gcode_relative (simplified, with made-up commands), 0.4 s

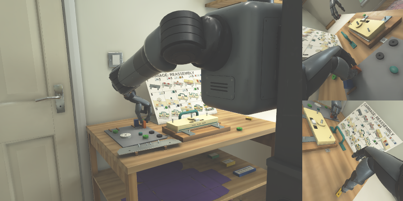R 499 -437 124, 0 0 -100, 85 53 -1, 96, tips 16 -9 123, 29 103 124, 6 103 125, -18 103 121. L 663 47 48, 0 0 -100, 12 99 0, 8, tips 17 -34 123, 25 -59 125, 6 -59 125, -13 -40 61. Base. Camera -366 546 356, 87 -46 -18, -47 -88 -4

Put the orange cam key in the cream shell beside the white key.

T1 G91 G1 X0.0 Y0.0 Z0.0 A0.0 B0.0 C0.0 S95.0
T2 G91 G1 X0.0 Y0.2 Z10.1 A0.0 B0.0 C0.0 S0.0
T2 M100 (ring) -0.1 -1.0 -3.3
